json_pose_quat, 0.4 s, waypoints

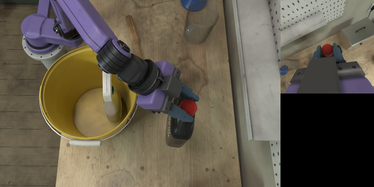R 477 -360 422, 71 -23 -66, -31 -95 0, 38. Camera 370 -527 1001, 0 32 -95, 100 1 1
{"arm": {"position": [0.477, -0.360, 0.422], "rotation": [0.063, 0.900, -0.144, 0.406], "gripper": 0.038}}

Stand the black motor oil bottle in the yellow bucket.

{"arm": {"position": [0.363, -0.351, 0.519], "rotation": [0.051, 0.905, -0.121, 0.404], "gripper": 0.000}}
